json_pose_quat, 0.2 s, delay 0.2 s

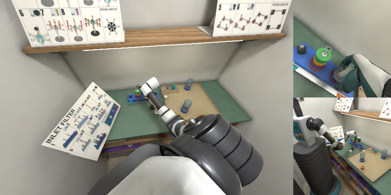R 514 -425 77, 0 0 -100, 89 -46 0, 51, tips 14 13 125, 24 79 125, 7 80 125, -10 41 63, -21 40 58. Base. Head -38 50. Camera 52 -52 720, 50 -39 -77, -62 -79 0
{"arm": {"position": [0.514, -0.425, 0.077], "rotation": [0.002, -0.856, -0.517, 0.000], "gripper": 0.051, "thumb": [0.014, 0.013, 0.125], "index": [0.024, 0.079, 0.125], "middle": [0.007, 0.080, 0.125], "ring": [-0.010, 0.041, 0.063], "little": [-0.021, 0.040, 0.058]}, "base": [0.000, 0.000, 0.000], "head": [-0.664, 0.872]}

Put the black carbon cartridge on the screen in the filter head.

{"arm": {"position": [0.515, -0.425, 0.128], "thumb": [0.014, 0.014, 0.125], "index": [0.024, 0.080, 0.125], "ring": [-0.010, 0.041, 0.065], "little": [-0.021, 0.039, 0.059]}}
